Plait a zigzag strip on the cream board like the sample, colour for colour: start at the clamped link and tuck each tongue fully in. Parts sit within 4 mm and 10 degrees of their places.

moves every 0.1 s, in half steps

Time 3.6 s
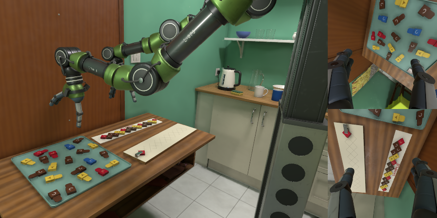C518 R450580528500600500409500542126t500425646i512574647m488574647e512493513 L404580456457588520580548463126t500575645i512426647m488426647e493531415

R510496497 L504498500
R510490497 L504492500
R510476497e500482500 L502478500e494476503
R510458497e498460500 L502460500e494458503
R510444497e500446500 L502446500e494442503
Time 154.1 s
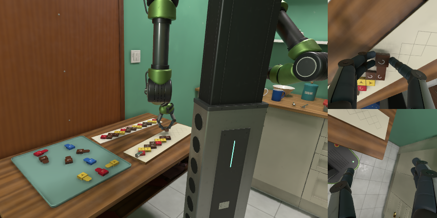C518 R585591530483583553526452584126t500425646i512574647m488574647e635519438 L510630551500600500599500516028t500523645i512477646m488478647e499553465

L501540494500502500500
L503544490
L503530488t500496499i500504499m500505498
L502514484
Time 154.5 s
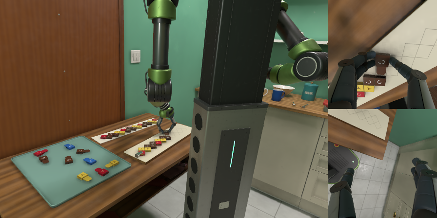C518 R585591530483583553526452584126t500425646i512574647m488574647e635519439 L511636549500600500599500515028t500523645i512477646m488478646e499553465

R500500500 L504506476
L505502471
L506500465
L504500465
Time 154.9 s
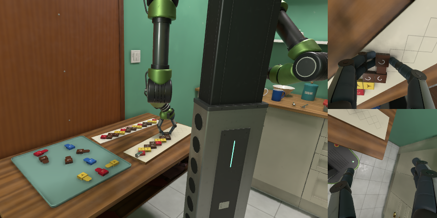C518 R585591530483583553526452584126t500425646i512574647m488574647e635520438 L512636544500600500599500515028t500523645i512478646m488478646e499553461

L505498467
L503500474
L504500481
hold
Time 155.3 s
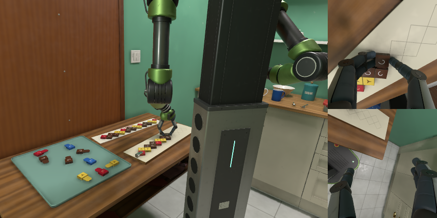C518 R585591530483583553526452584126t500425646i512574647m488574647e635520438 L512636540500600500599500515028t500523645i512478646m488478646e499552457

hold
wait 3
L500498498
hold
hold
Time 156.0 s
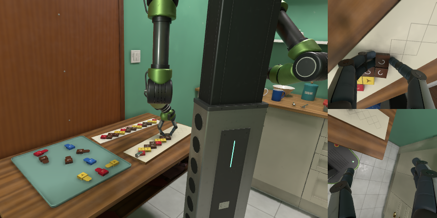C518 R585591530483583553526452584126t500425646i512574647m488574647e635520438 L512636540500600500599500515028t500523645i512478646m488478646e499552456

L500500498
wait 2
Lt500498500i500502500m500502500
Lt500501500i500501500m500501500
Lt500501500i500498500m500498500
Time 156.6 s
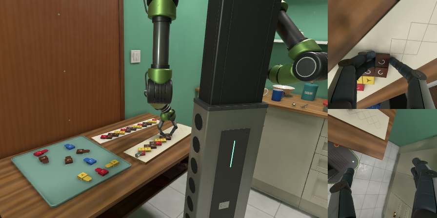C518 R585591530483583553526452584126t500425646i512574647m488574647e635520438 L512636540500600500599500515030t500524645i512477647m488478646e499552456

Lt500503500i500497500m500497500
Lt500503500i500496500m500496500
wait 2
Lt500501500i500499500m500499500
L500492500i500499500m500499500
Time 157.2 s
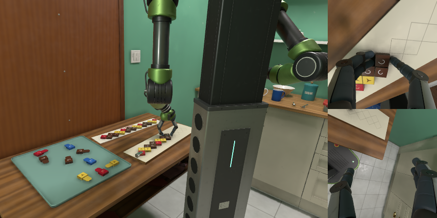C518 R585591530483583553526452584126t500425646i512574647m488574647e635520438 L512636540500600500599500515037t500528645i512473647m488474646e499552456

L500478500t500501500
L488464497500494500500
L465458492500484500500
L434460483500470500500
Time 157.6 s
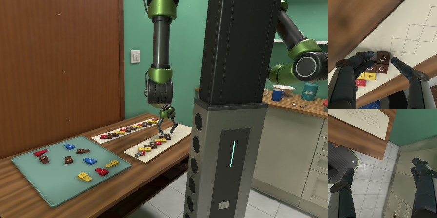C518 R585591530483583553526452584126t500425646i512574647m488574647e635520438 L511632539500600500598500517039t500528645i512473647m488473646e500552454

L407468475500456500500
L388478471500448500500
L382486468500444502500
L380494466500444502500
